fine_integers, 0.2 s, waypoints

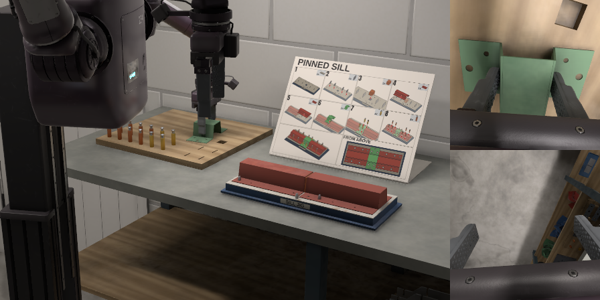R 349 -271 401, 0 0 -100, 0 100 0, 110. L 143 670 44, 0 0 -100, -25 -97 0, 57. Base. Camera 593 -1474 746, -17 93 -33, 98 18 -1
34948,-27124,40124,-1,-31399,-3,11000,14316,67017,4352,31156,-3910,-43,5716,0,0,0

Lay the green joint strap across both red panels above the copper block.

34951,-27122,40122,0,-31407,-19,11000,14801,66213,6047,31172,-3901,-28,4742,7,-11,0
